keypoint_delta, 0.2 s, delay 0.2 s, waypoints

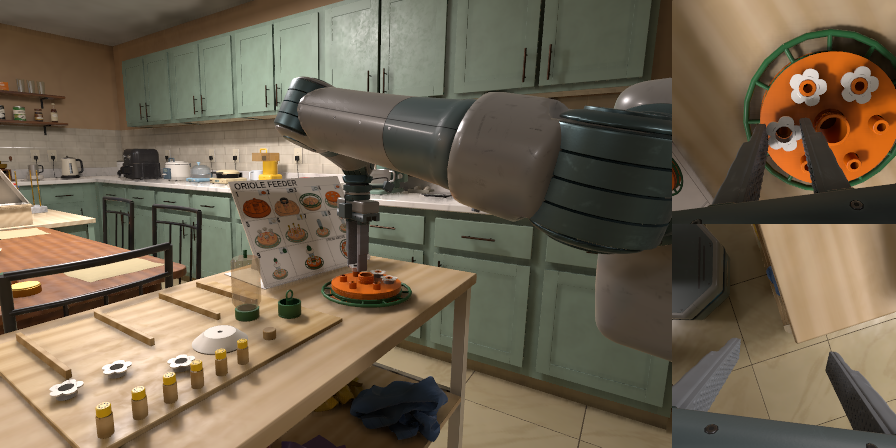R 424 147 1097, -21 97 -11, -46 0 89, 97. L 53 272 994, 0 100 0, 47 0 -88, 36. Base. Camera 1154, 0 17 99, 100 0 0

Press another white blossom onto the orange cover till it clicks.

R501500500499498499499500499 L499503500496501508505501491 B500500500
